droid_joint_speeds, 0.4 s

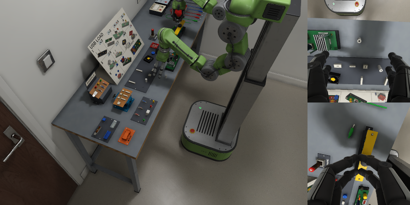R joints 13 -24 89 45 124 142 -81, 468 -287 985, 0 0 -100, -97 -22 0, 0, tips 18 -7 146, 18 6 146, -18 6 146, -18 -8 146. L joints -8 -21 47 94 116 151 34, 428 152 933, 9 0 -100, 1 100 0, 126, tips 18 73 147, 18 -74 147, -18 -74 146, -18 74 147. Torso joints 773. Base. Camera 87 1127 1997, 22 -54 -81, -93 -37 -1

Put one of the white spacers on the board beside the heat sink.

[0.00, -0.01, 0.00, 0.00, 0.00, 0.00, 0.00, 1.00, 0.000, 0.000, 0.000, 0.000, 0.000, 0.000, 0.000, 0.000, 0.000, 0.000, 0.000, 0.000, 0.01, -0.04, -0.12, 0.18, 0.17, -0.17, -0.01, 0.13, 0.000, -0.033, 0.000, 0.000, 0.031, 0.000, 0.000, 0.032, 0.000, 0.000, -0.030, 0.000, 0.000, 0.000, 0.000, 0.000]
